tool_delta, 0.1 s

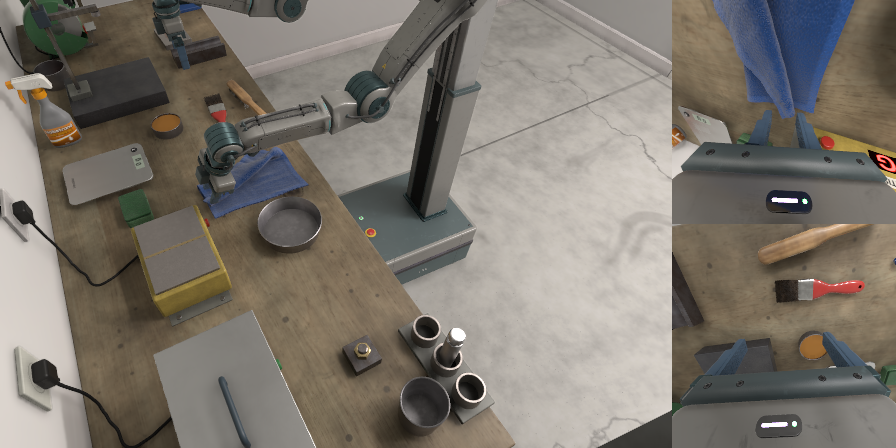R -455 726 1207, 0 100 0, 42 0 -91, 110. L -318 847 770, -36 92 14, 46 31 -83, 34. Camera 910, 0 79 62, 100 0 0

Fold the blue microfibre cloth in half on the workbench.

R500500500500500500500 L532473476496511482500
